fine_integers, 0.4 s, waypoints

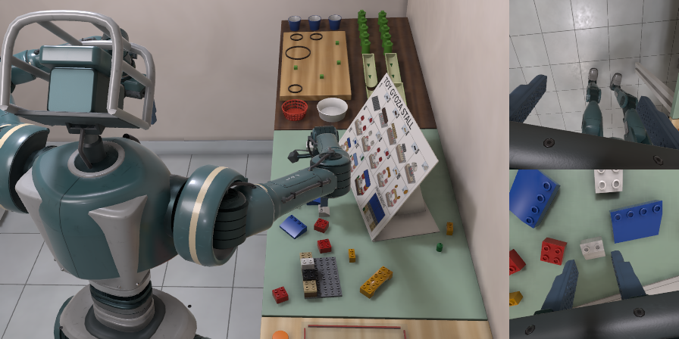R 581 -260 66, -1 0 -100, 94 35 -1, 42. L 428 213 353, 0 0 -100, 0 -100 0, 110. Base. Camera -623 -616 1257, 69 32 -65, 38 -92 -6
58094,-25968,6560,-17851,-25780,109,4174,42833,21315,35327,31404,-9,-9,11000,0,0,0

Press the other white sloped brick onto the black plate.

57990,-25936,5345,-17891,-25789,100,4174,42857,21326,35325,31402,-7,-13,11000,64,26,1
